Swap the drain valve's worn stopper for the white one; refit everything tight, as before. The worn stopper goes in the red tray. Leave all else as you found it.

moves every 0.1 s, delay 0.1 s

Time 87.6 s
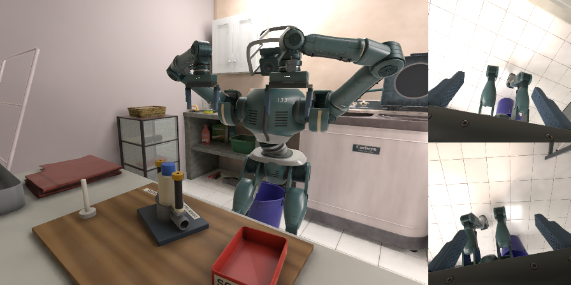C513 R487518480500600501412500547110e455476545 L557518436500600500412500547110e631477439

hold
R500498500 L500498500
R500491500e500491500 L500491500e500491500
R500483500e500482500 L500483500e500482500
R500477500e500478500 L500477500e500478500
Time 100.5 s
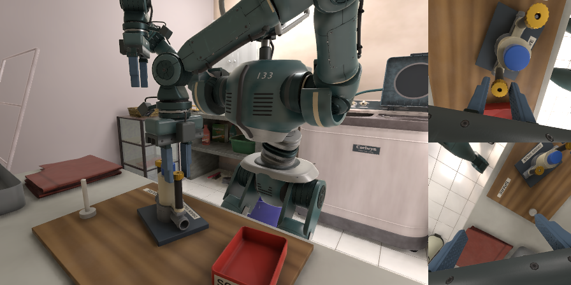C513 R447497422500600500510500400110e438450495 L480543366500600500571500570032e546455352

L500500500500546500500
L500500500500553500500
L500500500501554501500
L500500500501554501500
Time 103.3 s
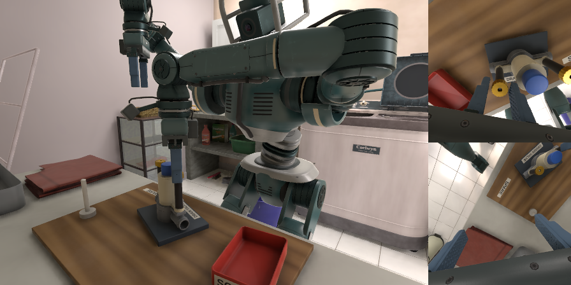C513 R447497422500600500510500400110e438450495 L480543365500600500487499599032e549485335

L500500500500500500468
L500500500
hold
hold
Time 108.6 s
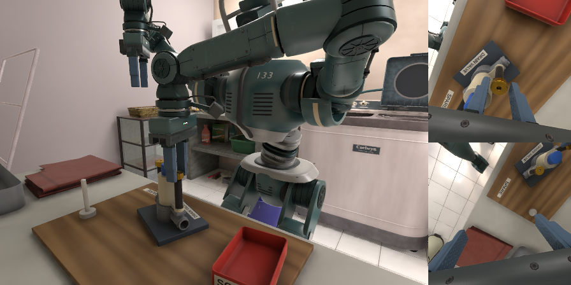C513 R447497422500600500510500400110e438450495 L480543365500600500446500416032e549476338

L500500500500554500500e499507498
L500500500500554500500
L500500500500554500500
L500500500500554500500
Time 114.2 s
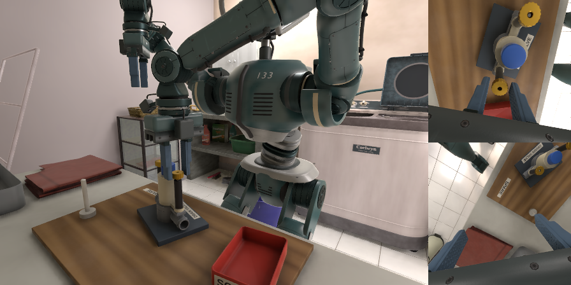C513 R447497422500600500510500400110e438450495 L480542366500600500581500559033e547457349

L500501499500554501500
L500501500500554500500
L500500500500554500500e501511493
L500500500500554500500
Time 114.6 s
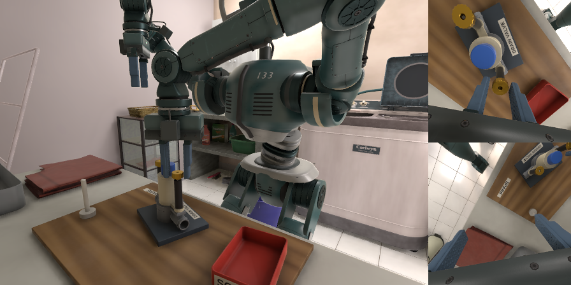C513 R447497422500600500510500400110e438450495 L480542365500600500598500482033e548464344

L500500500500554500500
L500500500501554501500
L500500500501554501500
L500501500500553500500e500509496
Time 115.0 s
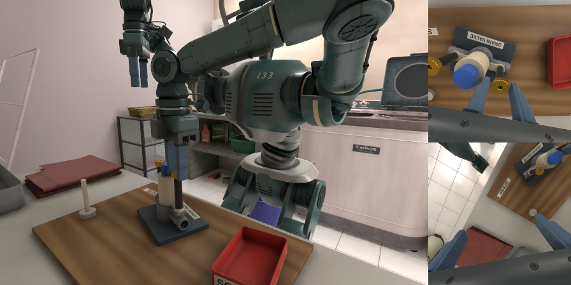C513 R447497422500600500510500400110e438450495 L480542365500600500553500415033e549469341

L500501500500553500500
L500500500500554501500
L500500500500554501500
L500500500500554500500e499508497
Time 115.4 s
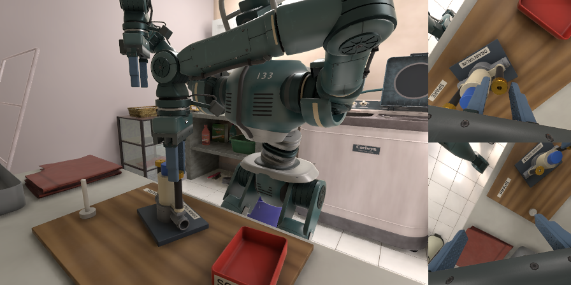C513 R447497422500600500510500400110e438450495 L480542365500600500464500407033e549475338

L500501500500554500500
L500500500500554501500
L500501500500554500500
L500500500500554500500e498506499
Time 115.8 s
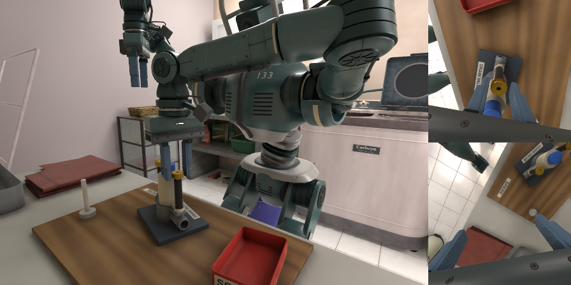C513 R447497422500600500510500400110e438450495 L480542365500600500407500463033e549479337

L499500500501554500500
L500500500500554500500
L500501500500554501500
L500501500500553501500
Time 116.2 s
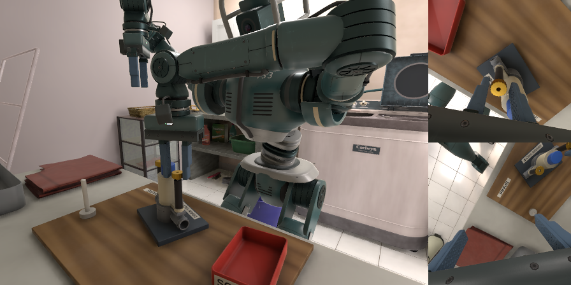C513 R447497422500600500510500400110e438450495 L480542365500600500406500535033e549482336

L500500500500554500500e500504499
L500500500500554500500
L500500500500550500500
L500500500500531500500
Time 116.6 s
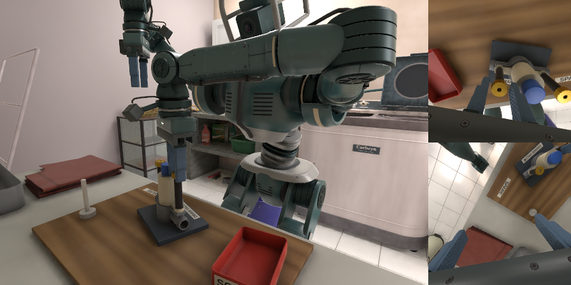C513 R447497422500600500510500400110e438450495 L480543366500600500471500596033e549485335

L500500500
L500500500
L500500500500500500467
hold
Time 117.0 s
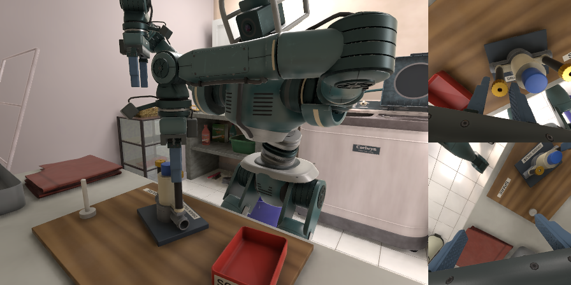C513 R447497422500600500510500400110e438450495 L480543366500600500488500599032e549486335

hold
hold
L500500499500496500500
L500500499500477500500
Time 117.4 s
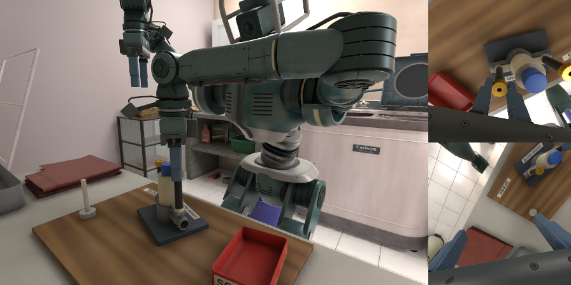C513 R447497422500600500510500400110e438450495 L480543366500600500489500599023e549486335

L500500499500457500500e502492501
L500500500500448500500
L500500500500446499500
L500500500500446499500
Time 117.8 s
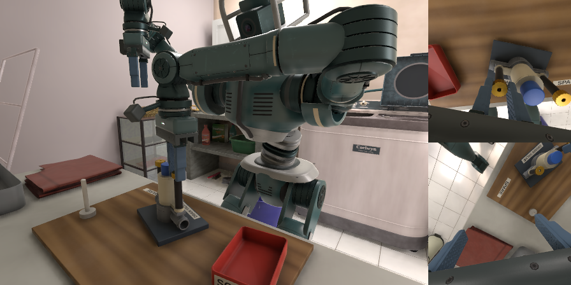C513 R447497422500600500510500400110e438450495 L480543365500600500431500572023e549483336

L500500500500446499500e499491503
L500500500500446499500
L500500501500446499500
L499500501500446499500
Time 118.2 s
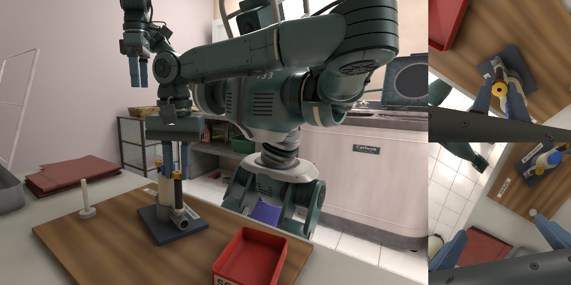C513 R447497422500600500510500400110e438450495 L480543365499600500400499498023e549480336

L499500501501446499500e497491504
L499500501501446499500
L499500501501446499500
L498500501501446499500
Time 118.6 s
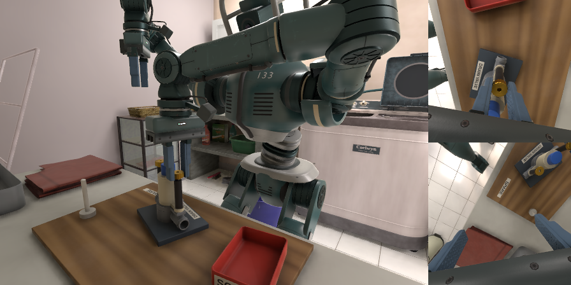C513 R447497422500600500510500400110e438450495 L480543365499600499427499432023e549477337

L498500500501446499500e498489505
L498500500501446499500
L498500500501446499500
L498500500500446500500
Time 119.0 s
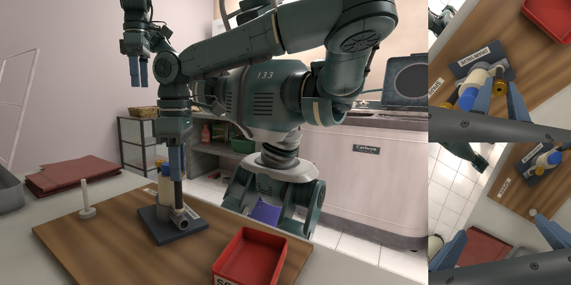C513 R447497422500600500510500400110e438450495 L480543366500600500501500400023e549472339

L498500500500446500500e499487507
L498500500500446500500
L499500499499446500500
L499500499499447500500
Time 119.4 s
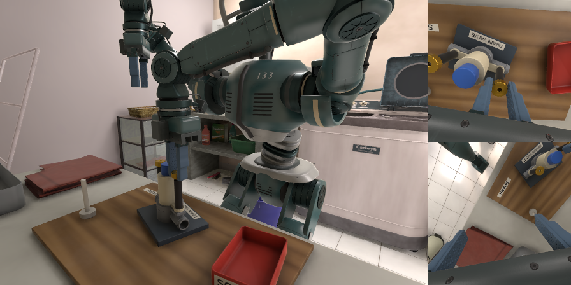C513 R447497422500600500510500400110e438450495 L480542366501600501574500433023e548468342

L499500499500447500500
L499499499500446500500e498485510
L499499499499446499500
L499498499499446499500
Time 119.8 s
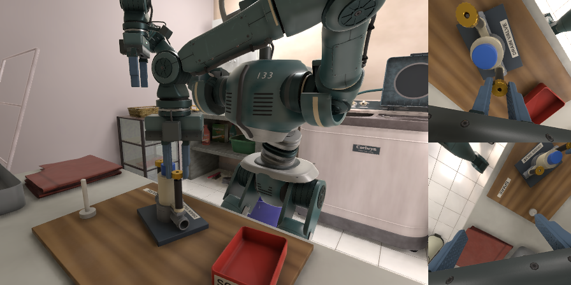C513 R447497422500600500510500400110e438450495 L480542366500600501600500509023e548462345

L500498499500449500500
L500499500500469500500
L500500500500490499500
hold
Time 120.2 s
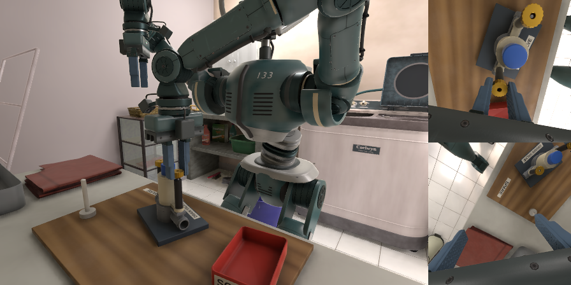C513 R447497422500600500510500400110e438450495 L480542366500600501572500569023e547457349

L500500500500500500500
L500499500
L500495500
L500491500
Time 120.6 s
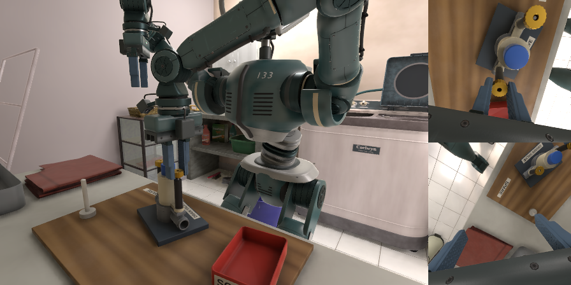C513 R447497422500600500510500400110e438450495 L480541366500600501571499570023e547457350

L500489500
L500489500500504500500
L500493500500521500500
L500497500500540500500
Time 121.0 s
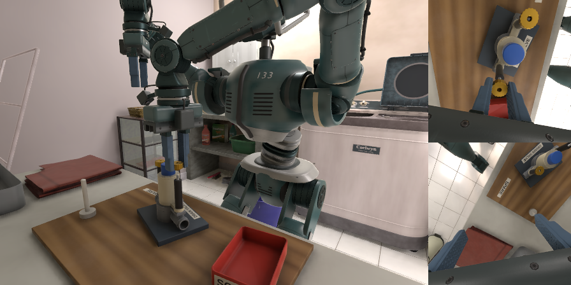C513 R447497422500600500510500400110e438450495 L480537366500600500576500565023e548456350

R501500500 L500500500500549501500
L500500500500550501500
L500500500500550500500
L500500500500550500500e501510493
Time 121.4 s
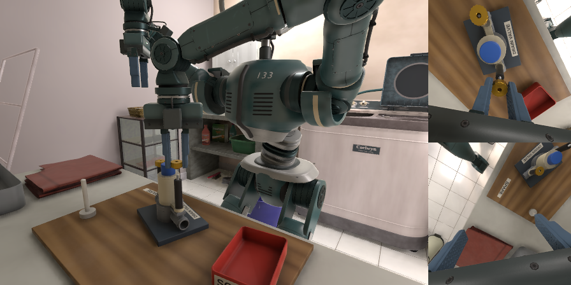C513 R447497422500600500510500400110e438450495 L480537366500600500599500488023e549462345

L500500499500550501500
L500500500500550501500
L500500500500550500500
L500500500500550500500
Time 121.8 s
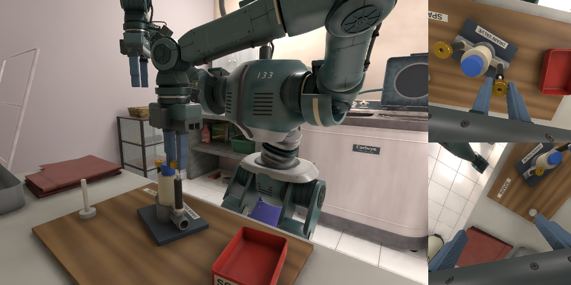C513 R447497422500600500510500400110e438450495 L480537366500600500570500429023e550466342

L500500500501550500500
R500500500500501501460 L500500500500550500500e500508496
R502505496500503501460 L500500500500550501500
R506511490500506500460 L500500500500550501500
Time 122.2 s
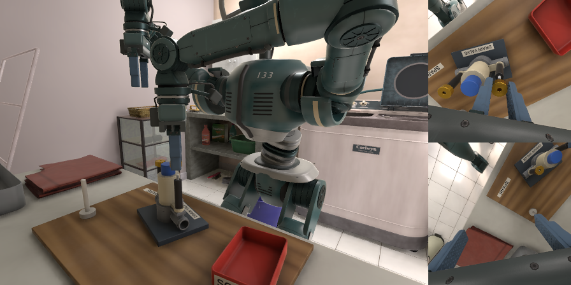C513 R447498421500600500508500400100e438449495 L480537366500600500491500400023e550472339

R510520482500510500460 L500500500500550500500
R513526476500513500460 L502500500500547500500
R515529474500515500460 L508500501501533500500e507503496
R515529473499516500460 L517502502500518500500
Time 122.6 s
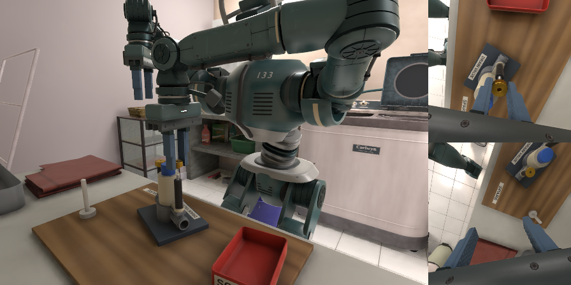C513 R452507413500600501492500400069e439448488 L481537366500600500435500424023e550475338

R515530473499516500468 L527508504500514500500
R515530473499516499500 L533517505500517500500
R515530473499515499500 L534524505500518500500
R515530474500515500500 L531527505501517500500
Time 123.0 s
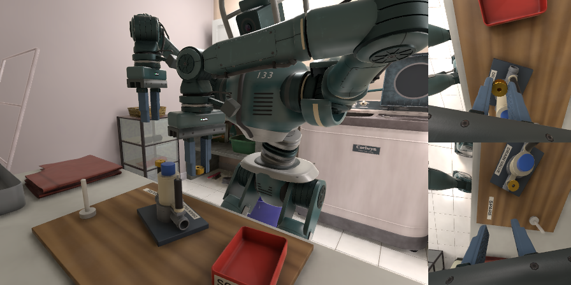C513 R459522399500600500465500406032e442447469 L495544368500600500416500446023e561478333

R515531475500515500500 L527531505501517500500
R513530477499515500500 L524534504500518500500
R509523483499511500500 L520536504500518500500e508514496
R506516490500507500500 L515537503500517500500e505515496
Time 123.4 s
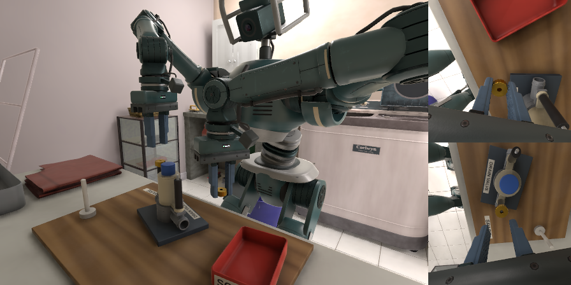C513 R465534390500600500446500416032e446450455 L505559369500600500405500470023e567485330

R503508496500504500500 L510536502500516500500
L507533501500515500500
L504524501500511500500
L501514501500506500500
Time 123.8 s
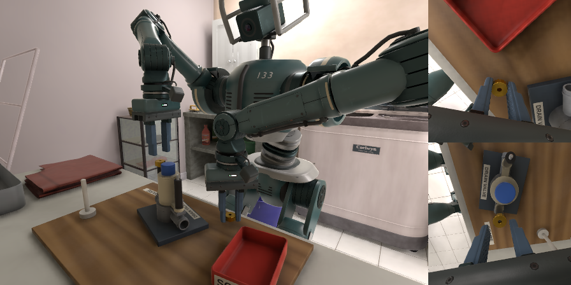C513 R466536389500600500443500418032e446450453 L509573370500600501400500492023e567493329

R500500500 L500506500
hold
L500500500500500500500
hold
R500501500 L500501500500500500510
R500506500500504500500 L500501500500500500509
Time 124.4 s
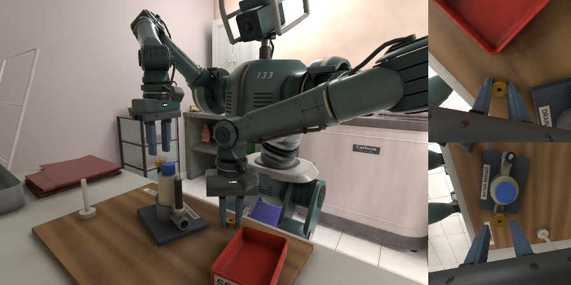C513 R466536388500600500443500418032e446450453 L509574370500600500400500494023e566494329

R500511499500508500500
R500514499500507500500
R500514500500504500500
R500512500
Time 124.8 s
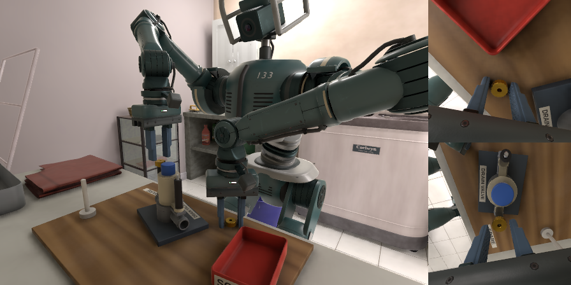C513 R466541388500600500436500423032e447451451 L509575370500600500400500494032e566494329

R500509500500501500468 L500498500
L500492500
L499485499
L499482499
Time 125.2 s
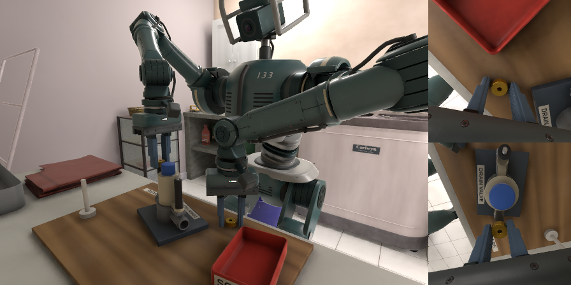C513 R466544388500600500435500424023e447452450 L509573370500600501400500494032e567493329

L500483500
L500490500
R500501500 L500497500
R500502500500498500500
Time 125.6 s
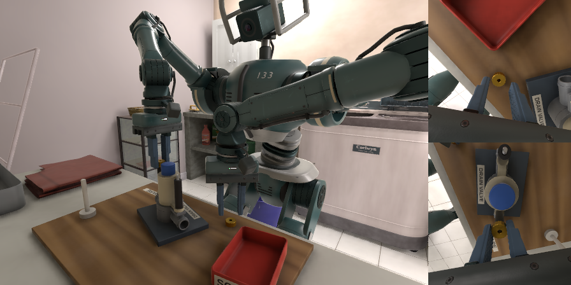C513 R466544388500600500435500424022e447452450 L509566370500600501400500494032e568490329

R500504500500494500500
R500504500500486500500
R500504500500478500500
R500504500500470500500
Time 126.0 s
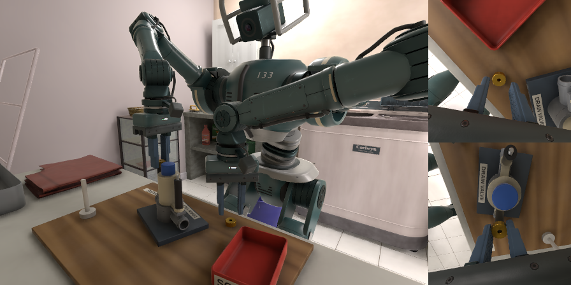C513 R466544388500600500444500417022e446453450 L509566370500600500400500494032e568490329

R501504500500467500500
R501504500500478500500
R501504500500491500500
hold
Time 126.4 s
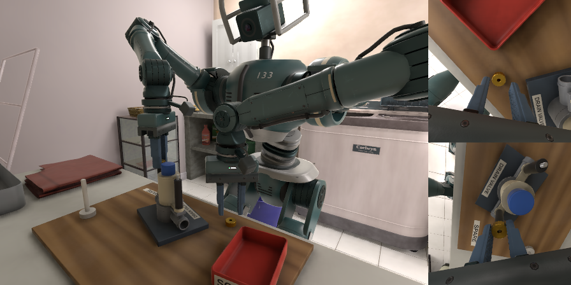C513 R466544388500600500481500402022e442456451 L509566370500600501400500494032e568490329

hold
R501504500500477500500
R501504500500454500500
R501503500500446500500
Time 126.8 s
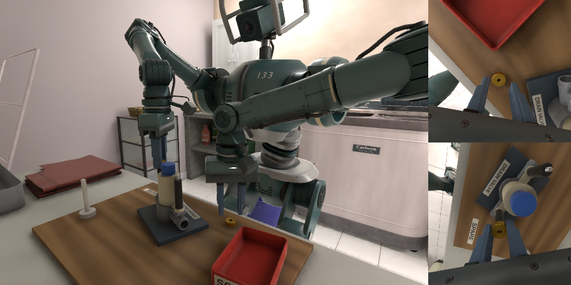C513 R466544388500600500496500400022e441458451 L509566370500600501400500494032e568490329

R501503500500446500500
R501503500500446500500e492513500
R501503500500445501500
R501503500500445501500
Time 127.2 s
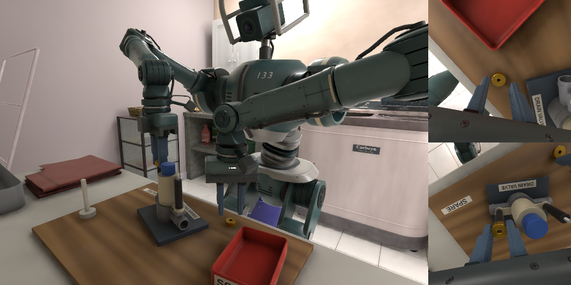C513 R465544388500600500577500436022e435465452 L509566370500600501400500494032e568490329

R501503500500445501500
R502502500500445501500
R502502500500446501500e496509499
R502502500500446501500
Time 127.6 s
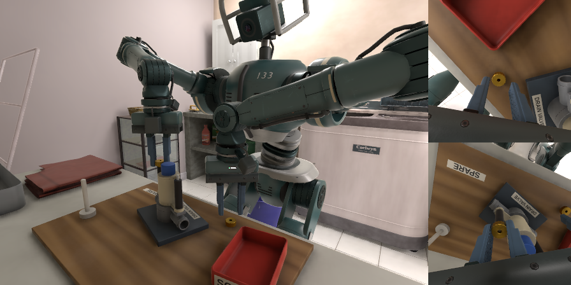C513 R465544388500600500600500503022e433470452 L509566370500600501400500494032e568490329

R502502500500445501500
R502502500500445501500
R502502500500445501500e497508499
R502501500499445501500
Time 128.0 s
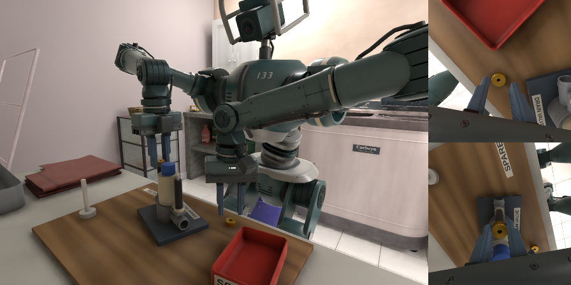C513 R465544388501600501566499575022e431474452 L508566370500600501400500494032e568490329

R502501499499445501500
R502501499499445501500
R502501499499445501500e498506500
R502501499499445501500
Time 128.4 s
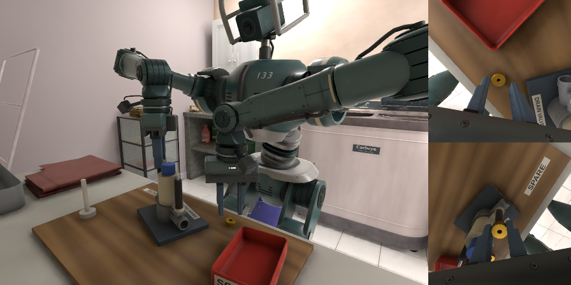C513 R465544388500600501489499599022e429478452 L508566370500600501400500494032e568490329

R502501499498445500500
R502501499498446500500e498505501
R502500499499445500500
R502500499499445500500
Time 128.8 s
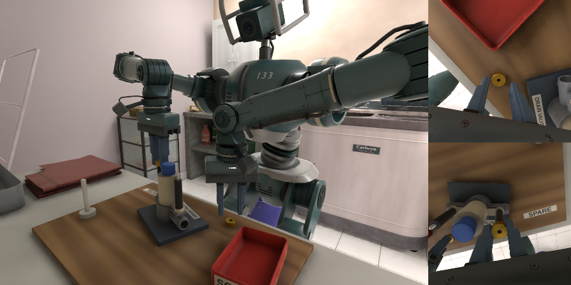C513 R465544388499600501414499551022e429481452 L509566370500600501400500494032e568490329

R502500499499449499510
R502500499499468499500
hold
R500500500499498500500
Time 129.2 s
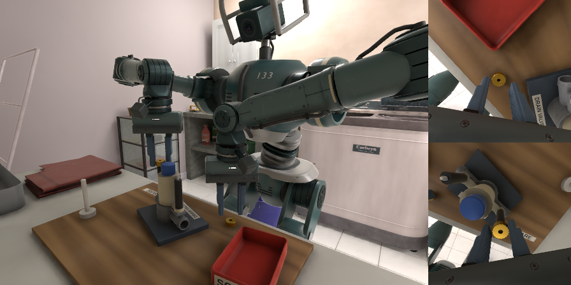C513 R466544388500600501400500496032e428484451 L509566370500600501400500494032e568490329

hold
R500500500
hold
hold
R500500500500523500500
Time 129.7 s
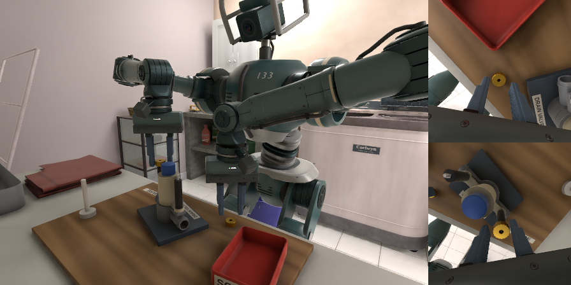C513 R466544388500600500400500494032e428484452 L509566370500600501400500494032e568490329

R500500500500546500500e502492500
R500500500500553499500
R500500500500554499500
R499500500500554500500
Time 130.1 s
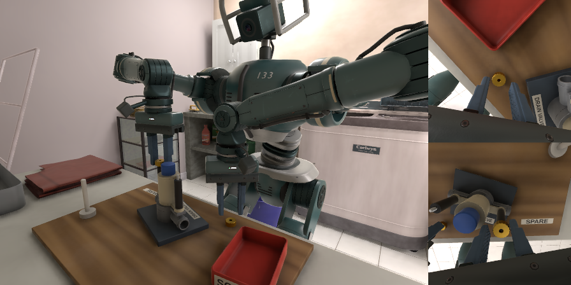C513 R466544388500600500423500564032e428481452 L509566370500600501400500494032e568490329

R500500500500554500500e503490500
R500500501500554499500
R500499500500554499500
R499500500500554500500e503491500
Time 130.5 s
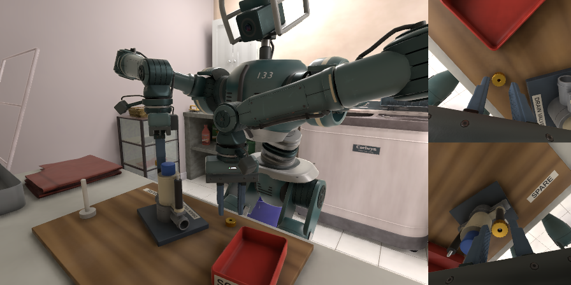C513 R466544388500600500485500599032e429478452 L509566370500600501400500494032e568490329

R499500500500554500500
R500500501500554500500
R500500500500554500500e504489501
R500500500500553499500
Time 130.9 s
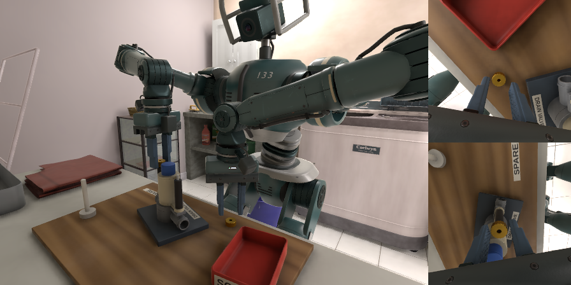C513 R465544388500600500562500578032e431475452 L509566370500600501400500494032e568490329

R500500500500554500500
R499500500500554500500
R499500500500554500500e506487500
R500500500499554500500
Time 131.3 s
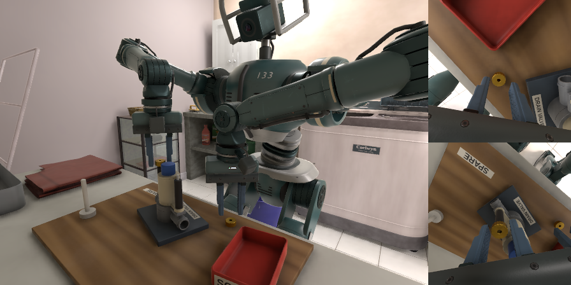C513 R465544388500600500600500497032e433469452 L509566370500600501400500494032e568490329

R500499500499554500500
R499500500500553499500
R499500500500554499500e509486499
R500500500500554500500
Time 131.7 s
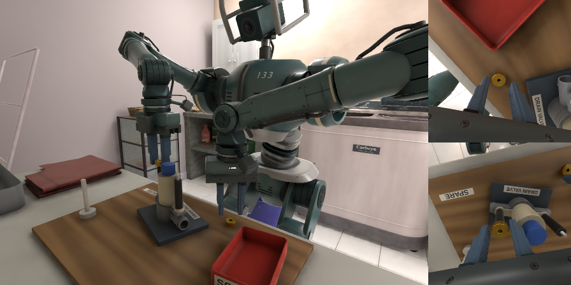C513 R465544388500600500565500424032e436463452 L509566370500600501400500494032e568490329

R500500500500554500500
R499500500500554500500
R499499500500554500500
R500499500500553500500
